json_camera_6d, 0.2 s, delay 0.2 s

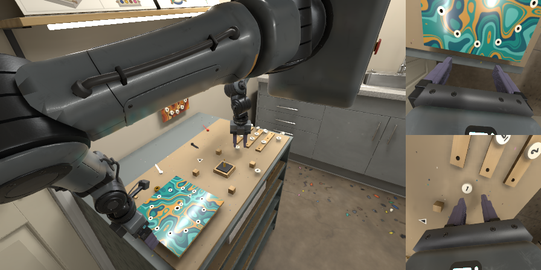R 182 45 995, 7 85 52, 99 1 -15, 36. L -182 296 601, 17 76 63, 79 27 -55, 94. Base. Camera 633, -7 -85 -52
{"right": {"position": [0.182, 0.045, 0.995], "rotation": [0.130, -0.525, 0.841, 0.989, 0.009, -0.147], "gripper": 0.036}, "left": {"position": [-0.182, 0.296, 0.601], "rotation": [0.582, -0.593, 0.557, 0.794, 0.268, -0.545], "gripper": 0.094}, "base": [0.000, 0.000, 0.000]}

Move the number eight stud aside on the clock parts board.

{"right": {"position": [0.219, 0.091, 0.893], "rotation": [0.129, -0.524, 0.842, 0.989, 0.006, -0.147], "gripper": 0.036}, "left": {"position": [-0.182, 0.297, 0.600], "rotation": [0.582, -0.592, 0.557, 0.794, 0.268, -0.546], "gripper": 0.094}, "base": [0.000, 0.000, 0.000]}
